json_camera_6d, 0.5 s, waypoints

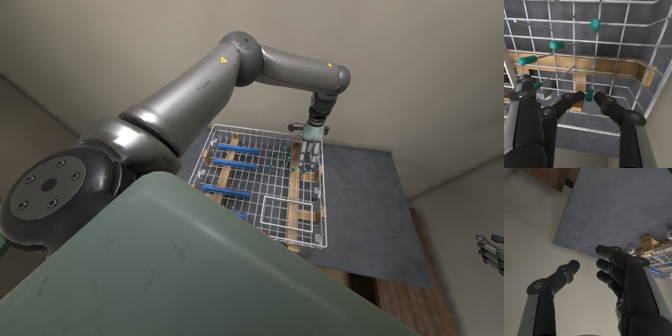R 615 194 426, -13 -13 98, -91 41 -7, 25, tips 0 -22 145, 23 20 147, 0 21 146, -23 20 147. L 233 -72 723, 1 63 77, 19 -76 62, 13, tips 0 18 145, 23 -86 142, 0 -12 146, -23 -83 143. Base. Camera 733, 0 -53 -85
{"right": {"position": [0.615, 0.194, 0.426], "rotation": [0.393, 0.904, 0.170, -0.911, 0.408, -0.065], "gripper": 0.025, "thumb": [0.000, -0.022, 0.145], "index": [0.023, 0.020, 0.147], "middle": [0.000, 0.021, 0.146], "ring": [-0.023, 0.020, 0.147]}, "left": {"position": [0.233, -0.072, 0.723], "rotation": [-0.981, -0.145, 0.129, 0.194, -0.760, 0.621], "gripper": 0.013, "thumb": [0.000, 0.018, 0.145], "index": [0.023, -0.086, 0.142], "middle": [0.000, -0.012, 0.146], "ring": [-0.023, -0.083, 0.143]}, "base": [0.000, 0.000, 0.000]}

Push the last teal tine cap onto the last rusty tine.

{"right": {"position": [0.615, 0.194, 0.426], "rotation": [0.396, 0.902, 0.170, -0.909, 0.411, -0.063], "gripper": 0.025, "thumb": [0.000, -0.022, 0.145], "index": [0.023, 0.021, 0.146], "middle": [0.000, 0.020, 0.146], "ring": [-0.023, 0.021, 0.147]}, "left": {"position": [0.234, -0.080, 0.707], "rotation": [-0.981, -0.146, 0.129, 0.195, -0.765, 0.614], "gripper": 0.015, "thumb": [0.000, 0.018, 0.145], "index": [0.023, -0.102, 0.130], "middle": [0.000, -0.014, 0.146], "ring": [-0.023, -0.102, 0.130]}, "base": [-0.001, 0.000, 0.000]}
